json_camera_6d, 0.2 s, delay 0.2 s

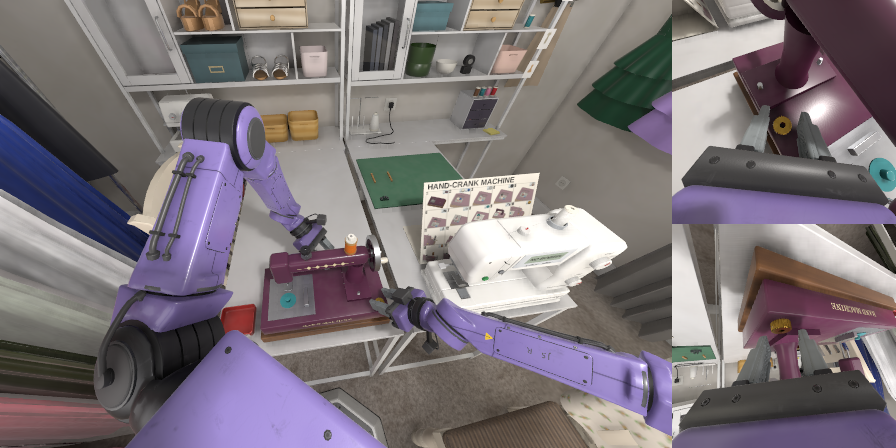R 124 207 620, -50 6 87, -74 49 -46, 40. L -18 113 710, 62 73 29, -48 65 -59, 40. Base. Camera 719, 0 -68 -74
{"right": {"position": [0.124, 0.207, 0.620], "rotation": [0.456, 0.867, 0.199, -0.738, 0.494, -0.460], "gripper": 0.040}, "left": {"position": [-0.018, 0.113, 0.710], "rotation": [0.619, -0.226, -0.752, -0.480, 0.649, -0.590], "gripper": 0.040}, "base": [0.000, 0.000, 0.000]}

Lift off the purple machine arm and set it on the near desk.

{"right": {"position": [0.159, 0.217, 0.579], "rotation": [0.482, 0.862, 0.156, -0.738, 0.496, -0.458], "gripper": 0.040}, "left": {"position": [-0.022, 0.084, 0.678], "rotation": [0.509, 0.081, -0.857, -0.728, 0.571, -0.378], "gripper": 0.048}, "base": [0.000, 0.000, 0.000]}
